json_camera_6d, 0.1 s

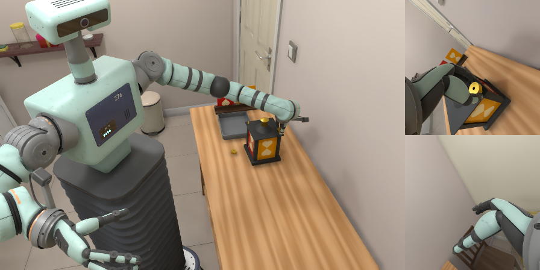R -122 166 483, 91 -6 40, 36 57 -74, 81, tips 13 -10 103, 18 89 104, 3 90 105. L 345 -21 1298, 6 77 63, 0 63 -77, 21, tips 13 -22 104, 20 -56 105, 5 -55 105. Base. Camera 1008, -6 -77 -63
{"right": {"position": [-0.122, 0.166, 0.483], "rotation": [0.187, -0.820, -0.542, 0.360, 0.570, -0.738], "gripper": 0.081, "thumb": [0.013, -0.010, 0.103], "index": [0.018, 0.089, 0.104], "middle": [0.003, 0.090, 0.105]}, "left": {"position": [0.345, -0.021, 1.298], "rotation": [0.998, -0.048, -0.033, 0.005, 0.633, -0.774], "gripper": 0.021, "thumb": [0.013, -0.022, 0.104], "index": [0.020, -0.056, 0.105], "middle": [0.005, -0.055, 0.105]}, "base": [0.000, 0.000, 0.000]}

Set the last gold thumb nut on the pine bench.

{"right": {"position": [-0.123, 0.166, 0.484], "rotation": [0.185, -0.820, -0.541, 0.360, 0.569, -0.739], "gripper": 0.081, "thumb": [0.013, -0.010, 0.103], "index": [0.018, 0.089, 0.104], "middle": [0.003, 0.090, 0.105]}, "left": {"position": [0.345, -0.022, 1.298], "rotation": [0.998, -0.047, -0.034, 0.003, 0.634, -0.773], "gripper": 0.006, "thumb": [0.014, -0.035, 0.101], "index": [0.019, -0.049, 0.103], "middle": [0.006, -0.050, 0.102]}, "base": [0.000, 0.000, 0.000]}
